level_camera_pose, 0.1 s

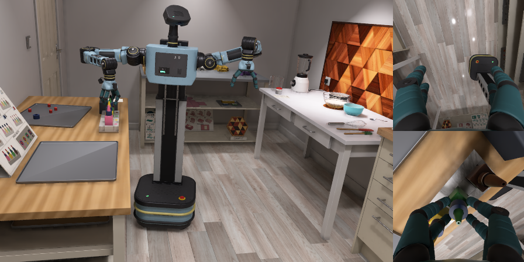R -453 525 1857, 0 100 1, 59 -1 81, 27, tips 19 -22 131, 19 22 131, -19 22 131, -19 -22 132. L 285 359 1815, 0 100 0, -100 0 0, 112, tips 19 66 131, 19 -66 131, -19 -66 131, -19 66 131. Base. Camera 1482, 2 33 94, 100 -7 0
R387631714500600501559499581027t500500500i500500500m500500500r500500500 L571590704500600500400500500112t500500500i500500500m500500500r500500500 B500500500

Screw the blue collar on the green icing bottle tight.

R387631714499600501499499600027m500500501
